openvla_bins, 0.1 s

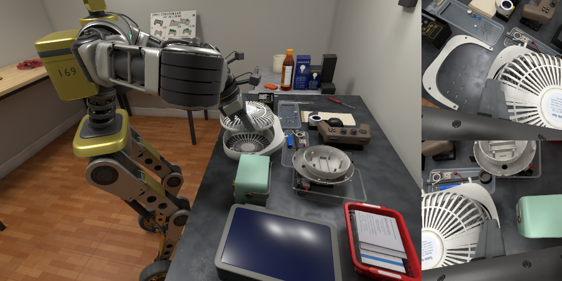R 121 -38 694, 55 71 43, -9 56 -82, 0. L 120 -148 850, 64 59 49, 8 58 -81, 0. Base. Camera 1271, -8 -82 -57

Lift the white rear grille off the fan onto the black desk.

128 128 128 128 128 128 1 128 128 128 128 128 128 0 128 128 129
